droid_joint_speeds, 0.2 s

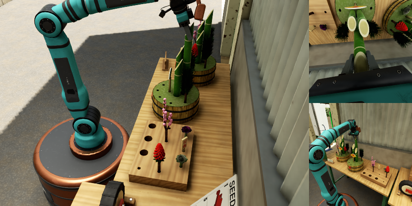R joints -3 -11 91 -1 78 1, 610 30 443, 38 1 -93, -4 100 0, 35. Camera 525 -1152 971, -5 79 -62, 100 6 0

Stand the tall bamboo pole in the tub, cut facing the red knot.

[0.00, -0.02, 0.12, 0.00, -0.10, 0.00, 0.75]
